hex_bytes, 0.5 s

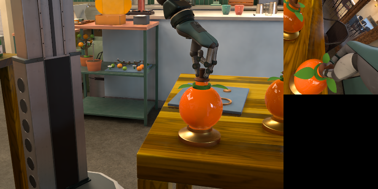R 161 217 881, 0 100 0, 70 0 -71, 3, tips 15 34 124, 16 59 125, 6 45 63. Camera 409, 0 30 95, 100 1 0

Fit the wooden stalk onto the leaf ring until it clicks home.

800800800800800800CA77FD72F8107F18D180F8017E6840
